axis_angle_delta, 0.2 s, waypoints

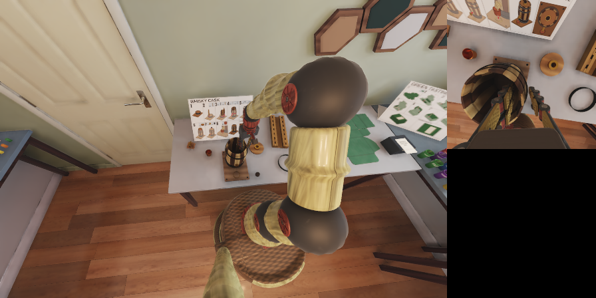R 446 -69 183, 0 0 -100, 5 -100 0, 36. Base. Camera 40 173 942, 48 -13 -87, -26 -97 0

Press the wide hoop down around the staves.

position: 0.1 0.0 0.0; rotation: 0.99 -0.07 -0.10 0.1
base: 0.0 0.0 0.0
